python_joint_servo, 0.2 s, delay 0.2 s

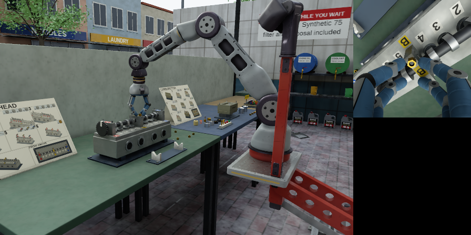R joints -9 35 84 -4 58 -41, 916 90 197, 5 -5 -100, 61 79 -1, 19, tips 18 -17 147, 18 18 146, -18 17 146, -18 -17 146. Torso joints 391. Base. Camera 56 1088 441, 53 -83 -20, -84 -54 2
arm.servo_j([-0.163, 0.608, 1.472, -0.064, 1.020, -0.723])
arm.gripper.move(0.019)
arm.move_thumb(0.018, -0.017, 0.147)
arm.move_index(0.018, 0.018, 0.146)
arm.move_middle(-0.018, 0.017, 0.146)
arm.move_ring(-0.018, -0.017, 0.146)
torso.move(0.391)
base.move(0.000, 0.000, 0.000)

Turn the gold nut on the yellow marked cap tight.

arm.servo_j([-0.163, 0.607, 1.473, 0.007, 0.998, -1.703])
arm.move_thumb(0.018, -0.017, 0.146)
arm.move_index(0.018, 0.017, 0.147)
arm.move_middle(-0.018, 0.017, 0.147)
